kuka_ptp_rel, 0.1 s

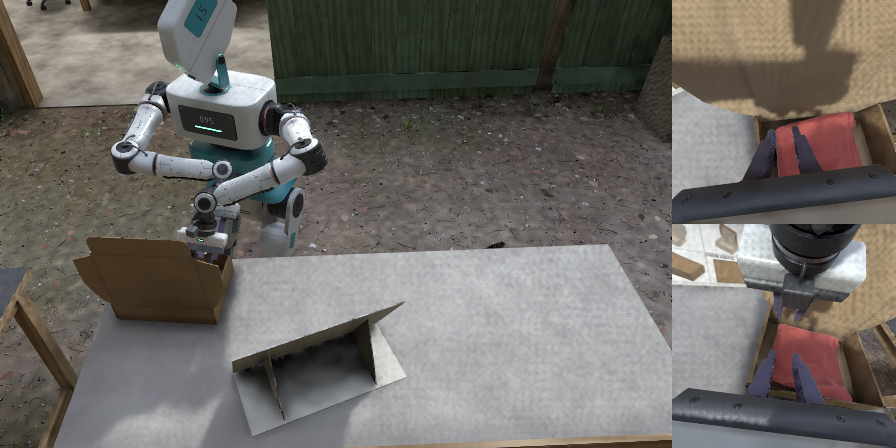R joints 84 -10 -98 98 -144 94 89, 462 146 909, 74 10 -67, 28 -94 17, 30. L joints 107 39 -116 101 -105 59 87, 581 181 903, 45 -3 -89, 28 -95 17, 30. Torso joints 329. Base. Camera 1382 942 2045, -69 -28 -66, -36 93 -2

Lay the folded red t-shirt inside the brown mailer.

R: PTP_REL {A1 0.58, A2 2.21, A3 0.63, A4 2.52, A5 1.16, A6 -0.51, A7 -1.50}
L: PTP_REL {A1 1.08, A2 0.62, A3 0.32, A4 0.66, A5 1.70, A6 0.82, A7 -3.58}
